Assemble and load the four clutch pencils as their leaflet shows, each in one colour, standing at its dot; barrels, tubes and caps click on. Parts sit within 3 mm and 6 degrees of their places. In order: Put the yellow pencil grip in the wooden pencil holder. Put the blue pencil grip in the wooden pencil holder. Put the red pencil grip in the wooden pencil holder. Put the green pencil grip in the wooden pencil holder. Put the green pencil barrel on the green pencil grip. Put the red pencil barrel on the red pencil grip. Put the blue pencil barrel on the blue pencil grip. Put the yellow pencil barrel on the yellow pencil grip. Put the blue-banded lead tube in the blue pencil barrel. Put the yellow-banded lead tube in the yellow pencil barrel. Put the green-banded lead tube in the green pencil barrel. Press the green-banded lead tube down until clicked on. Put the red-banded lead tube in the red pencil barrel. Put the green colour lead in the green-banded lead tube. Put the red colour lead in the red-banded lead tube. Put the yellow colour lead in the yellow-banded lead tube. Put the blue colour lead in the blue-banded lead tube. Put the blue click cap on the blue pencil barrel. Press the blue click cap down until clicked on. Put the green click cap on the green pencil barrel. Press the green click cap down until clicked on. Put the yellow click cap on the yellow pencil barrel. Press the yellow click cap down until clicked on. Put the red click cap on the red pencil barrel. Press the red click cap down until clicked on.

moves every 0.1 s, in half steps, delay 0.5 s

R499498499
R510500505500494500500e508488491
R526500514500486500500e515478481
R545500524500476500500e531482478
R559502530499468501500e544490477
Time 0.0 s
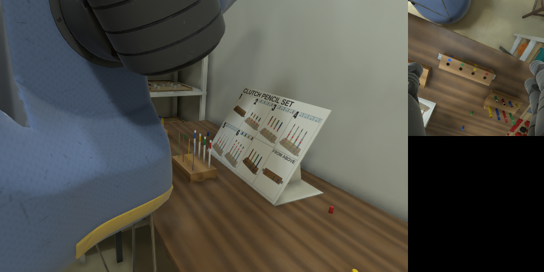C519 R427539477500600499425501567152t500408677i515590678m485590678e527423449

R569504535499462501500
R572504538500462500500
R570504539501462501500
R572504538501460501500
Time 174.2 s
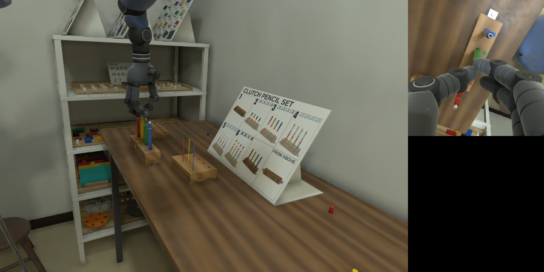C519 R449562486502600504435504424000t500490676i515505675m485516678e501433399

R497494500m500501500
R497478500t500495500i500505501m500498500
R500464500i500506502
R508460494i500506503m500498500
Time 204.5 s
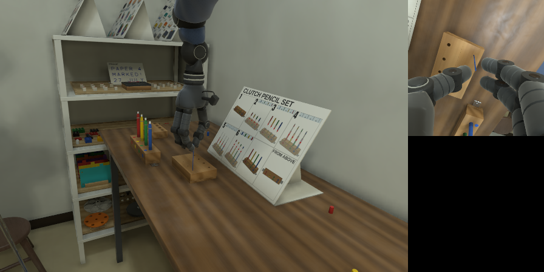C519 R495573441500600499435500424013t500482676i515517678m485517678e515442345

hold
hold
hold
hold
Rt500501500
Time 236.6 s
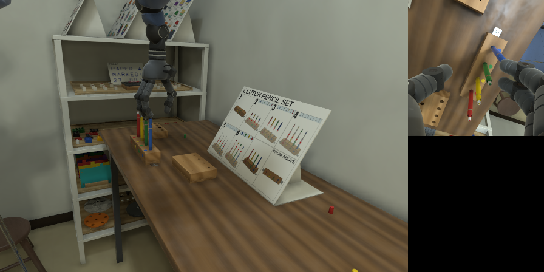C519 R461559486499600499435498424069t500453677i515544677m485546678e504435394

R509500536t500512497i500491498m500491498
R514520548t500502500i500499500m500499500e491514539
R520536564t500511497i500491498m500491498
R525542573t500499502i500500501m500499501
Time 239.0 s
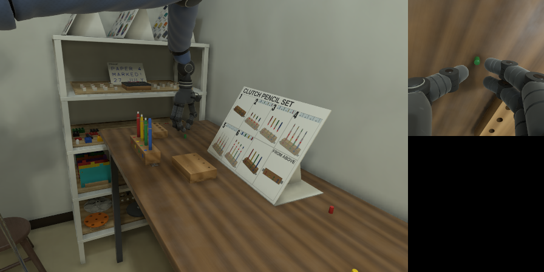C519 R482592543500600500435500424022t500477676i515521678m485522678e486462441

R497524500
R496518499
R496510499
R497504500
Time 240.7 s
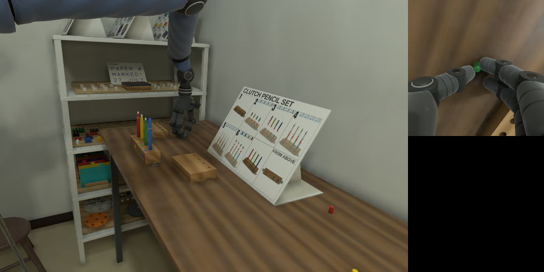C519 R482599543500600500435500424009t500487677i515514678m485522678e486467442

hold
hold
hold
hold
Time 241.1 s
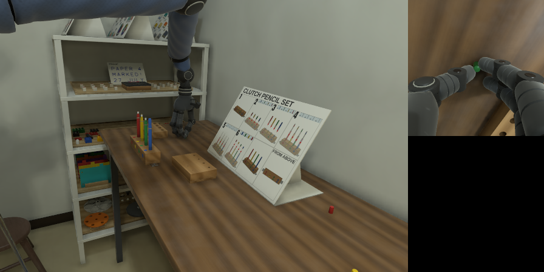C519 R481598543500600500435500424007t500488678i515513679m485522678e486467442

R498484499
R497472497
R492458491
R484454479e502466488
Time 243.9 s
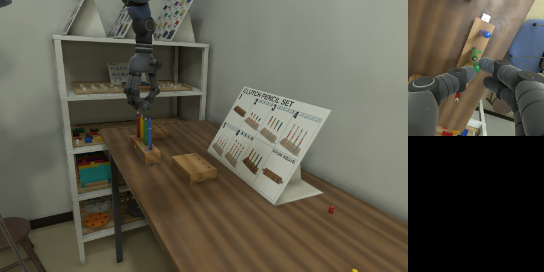C519 R449555487499600494435495424007t500488677i515512678m485522678e499432402

R499520502
R497524503496500499500
R499520502
R499514502
R497508500
R497506500
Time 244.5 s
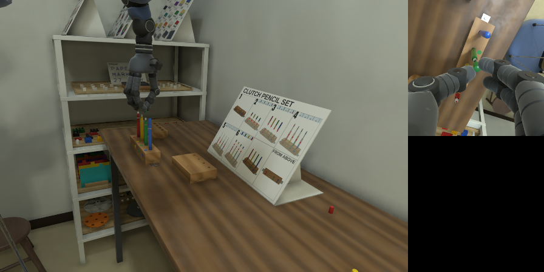C519 R449557487499600494435495424007t500488677i515512678m485522678e500433403

R497506500
hold
hold
Rt500499500i500501500
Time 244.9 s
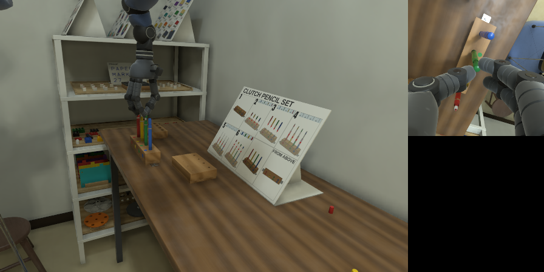C519 R449561487499600492435494424007t500488677i515512678m485522678e500436405

Ri500503500
Rt500498500i500503500
Rt500500499i500501500
Rt500501500i500498500
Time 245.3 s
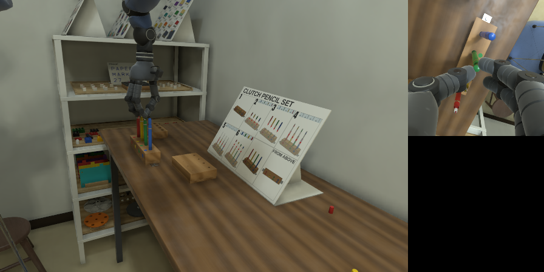C519 R449562487499600492435494424006t500489677i515511678m485522678e500436406

Rt500499500i500499500m500502500
Rt500498500i500501500m500503500
Rt500496500i500503500m500505500
Rt500489500i500509500m500508500
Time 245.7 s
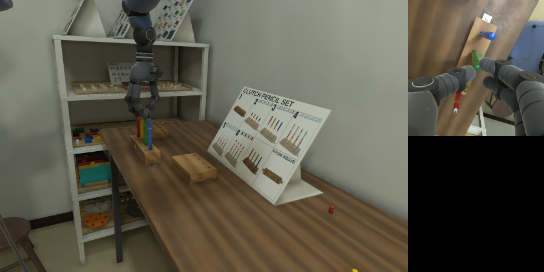C519 R449562487500600492435494424009t500487677i515514678m485522678e500436406

Rt500482500i500516500m500515500
Rt500476500i500523500m500521500
Rt500476500i500524500m500522500
Rt500484500m500513500
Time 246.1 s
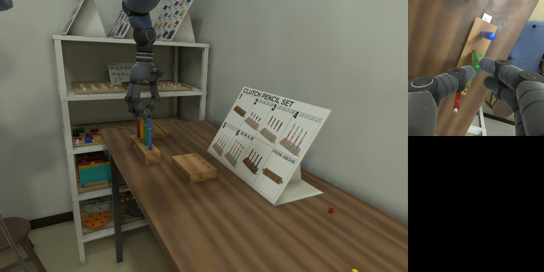C519 R449562487500600492435494424012t500485677i515515678m485525678e500436406

Rm500504500
Rm500497500
Rm500496500
hold
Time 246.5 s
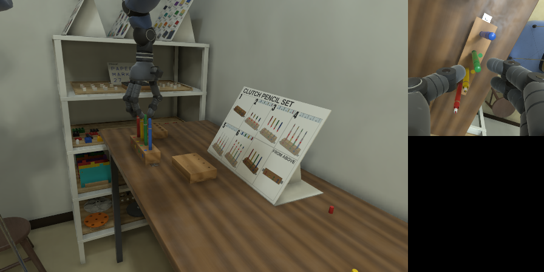C519 R449562487500600492435494424050t500465677i515533678m485541679e500436406

R497494503501500498500
R500490506504500498500
R504484511506500500500
R507478514507500501500e504492483
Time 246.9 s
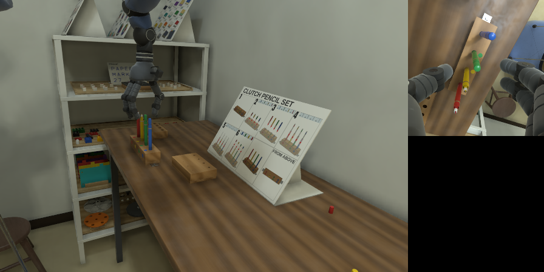C519 R449562487500600492435494424071t500453677i515545678m485548679e500436406

R507476516508500499500
R508478515508500499500
R505484509
R500494506503500500500
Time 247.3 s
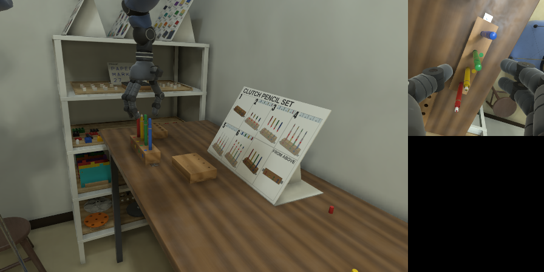C519 R450561488500600494435495424070t500453677i515545678m485546679e500436404

R497502503
hold
hold
hold
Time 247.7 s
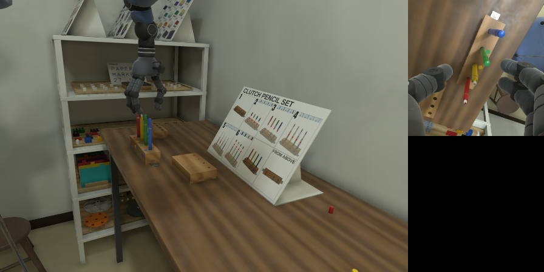C519 R452557491500600499435499424070t500453677i515545678m485546679e500434401

R504498511
R512500523
R514504527
R510506522
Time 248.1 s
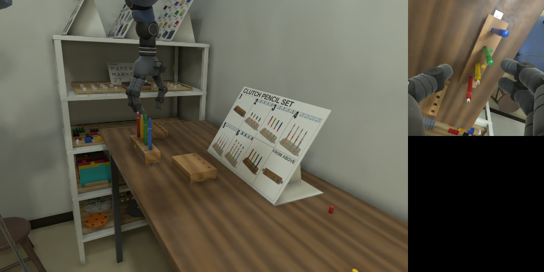C519 R452557491500600500435500424070t500453677i515545678m485546679e501434401

R504508511
R499508502
R494508498
R494510498
R496510499
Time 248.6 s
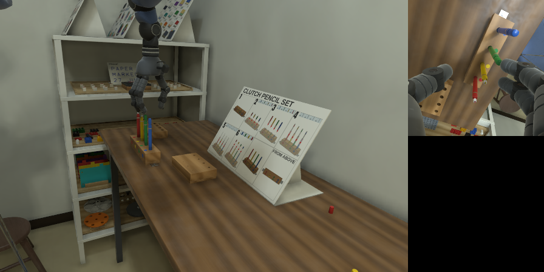C519 R454558496500600500435500424070t500453677i515545678m485546679e500435404

Ri500503501
hold
Ri500504502
Ri500504502
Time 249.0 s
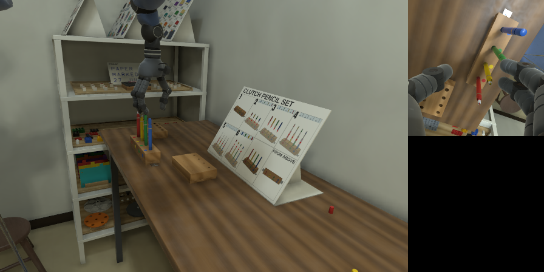C519 R455559496500600499435499424070t500453677i515544677m485546679e500436405

Ri500505502
R497510497i500505502
R497512497
Ri500505503
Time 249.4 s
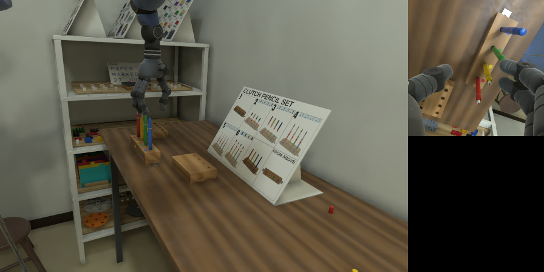C519 R455559496499600499435499424069t500453677i515543677m485546679e500436405

hold
Ri500505503
hold
Rt500503500i500499502m500496500
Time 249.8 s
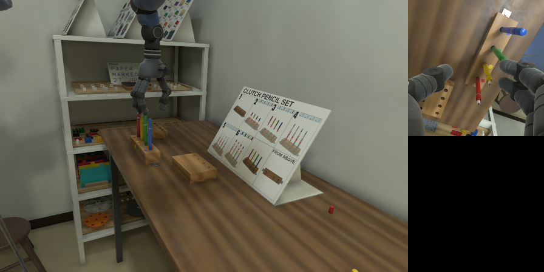C519 R455559496499600499435499424070t500453677i515545677m485546679e500436405

R497504497t500512500i500489501m500488500
R497496497t500512500i500488500m500488499
R497488500t500512500i500488500m500487500
R498480499t500513500i500487500m500487500e500488487
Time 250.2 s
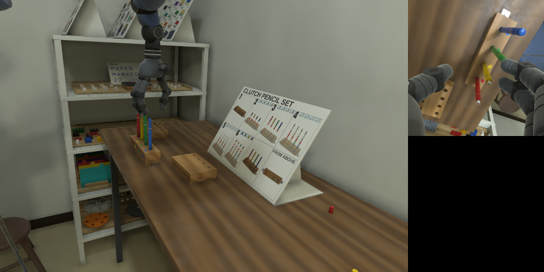C519 R455559496499600498435498424070t500453677i515546678m485546679e500436406

R502472491t500512500i500487500m500488500e501482480
R508468484t500506499i500495499m500495499e506484471
R523478470t500503500i500497500m500497500e516492456
R539492454t500506498i500495499m500495499e523500444
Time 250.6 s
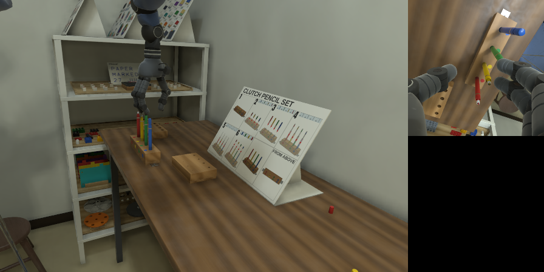C519 R455559496499600499435499424050t500464677i515536678m485536678e500436405

R551502436t500514495i500489497m500489497e530506426
R562502426t500502500i500498500m500498500e533508413
R566506417t500496502e534514406
R568508416e531514404
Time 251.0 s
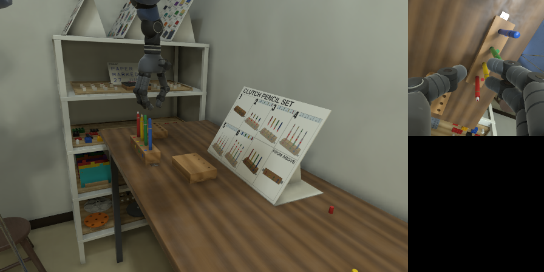C519 R457553493500600500435500424027t500475676i515525678m485525678e501432399

R569514414e528516401
R569516417e524520406
R568522416e521524406
R567522417e519526406
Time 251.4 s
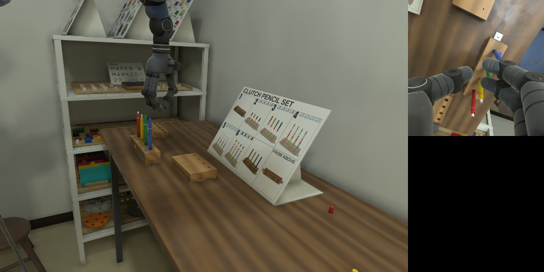C519 R470554478500600501435500424017t500481675i515520677m485520677e507433381

R568522416e514524405
R568520416e510526407
R568520416e507528407
R568520416e505530410
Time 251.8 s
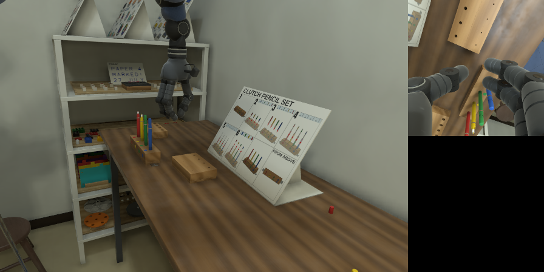C519 R485558460500600501435500424022t500477677i515521678m485521678e512437361

R569520417e502530410
R569522417e498530415
R568522416e495532415
R568522416e493530418
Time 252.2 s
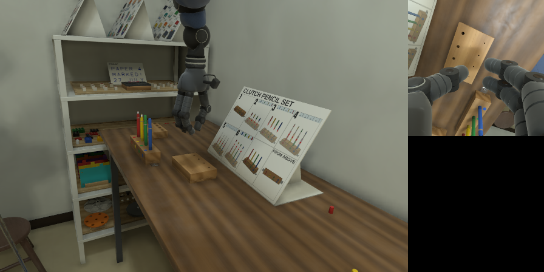C519 R500563443499600500435500424022t500477677i515521678m485521678e515442341

R568520416
R569520417
R568520416
R568520416e486528436
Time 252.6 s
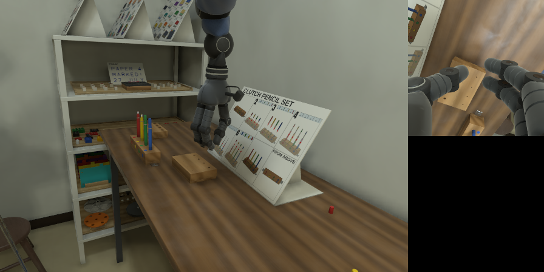C519 R513568428499600501435500424022t500477677i515521678m485521678e514448322

R568520416e485526440
R568520416e485528446
R568522416e486530449
R568520416e486528454
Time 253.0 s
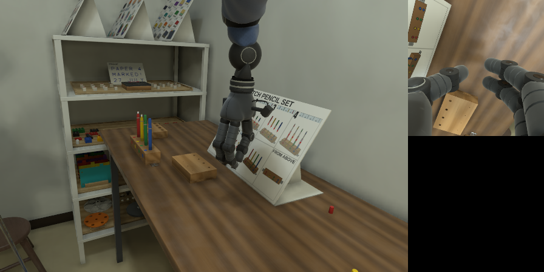C519 R528573410499600501435500424022t500477677i515521678m485521678e512455306

R568520416e486528457
R568520416e487524463
R569520417e490536465
R568518419e491546467
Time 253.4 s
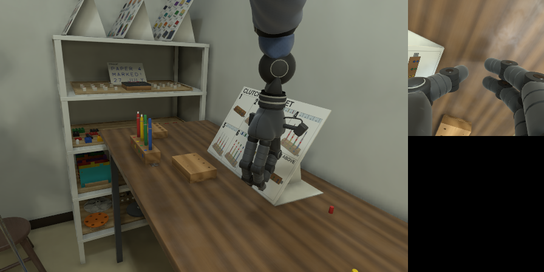C519 R543578392499600501435500424022t500477677i515521678m485521678e508460293

R563518422
R555516431
R545512444
R534510456
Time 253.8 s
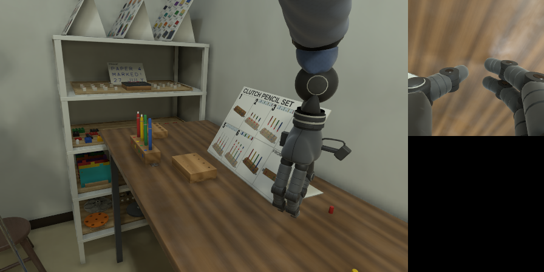C519 R558583375499600501435500424022t500477677i515521678m485521678e505465284

R525512467
R518516476
R509514486e505516504
R501508496498500499500e506520505
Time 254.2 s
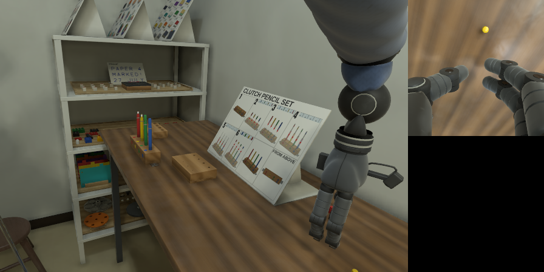C519 R572587359499600501435500424022t500477677i515521678m485521678e504471279

hold
R497498500
hold
hold
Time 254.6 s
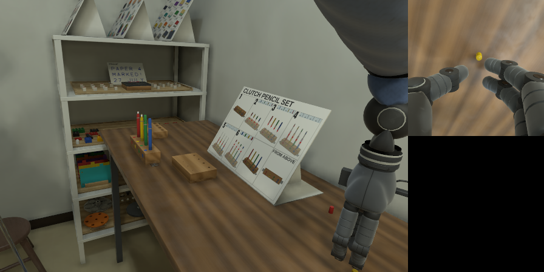C519 R577591353499600501435500424022t500477677i515521678m485521678e503474278

R494508498
R493520496
R493526496498502499500
R496522499
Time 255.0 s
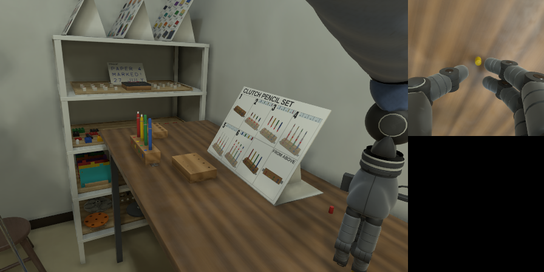C519 R577592352500600500435500424022t500477677i515521678m485521678e504475278

R497514500
R497508500
R497502500
hold
hold
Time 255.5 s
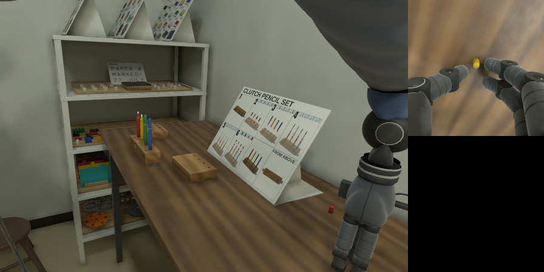C519 R577596352500600500435500424022t500477677i515521678m485521678e504477278

hold
hold
Rt500511500i500491500
hold
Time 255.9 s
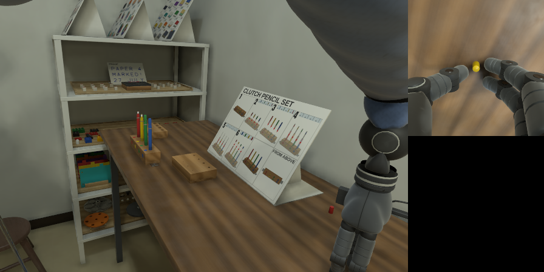C519 R577599352500600500435500424022t500477677i515521678m485521678e504477279

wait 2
Ri500497499
Rt500503499i500496499
Ri500494499
Rt500504498i500494499
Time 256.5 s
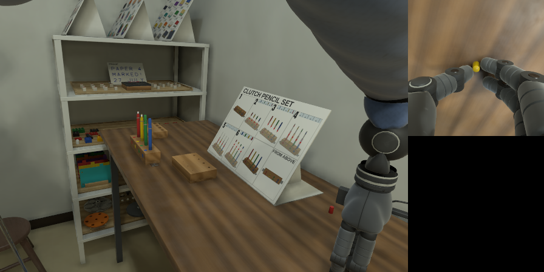C519 R577599352500600500435500424009t500487677i515514678m485521678e504477279

Rt500504498i500493498
Rt500505498
hold
hold
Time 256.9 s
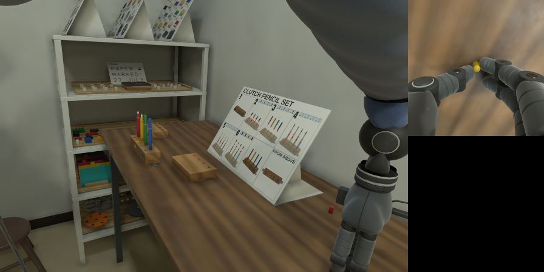C519 R577599352500600500435500424007t500488677i515513678m485521678e504477279

R497484500
R496470502
R487462513
R473462527
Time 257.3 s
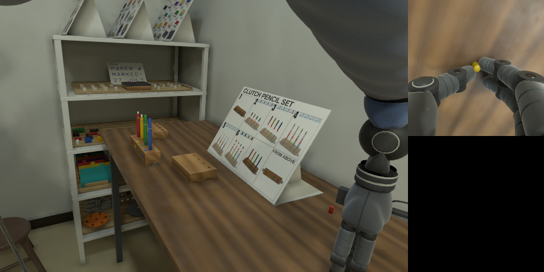C519 R577599352500600500435500424006t500488676i515513679m485521678e504477279

R457466545e505486512
R444472560e507482516
R433474574
R426472582
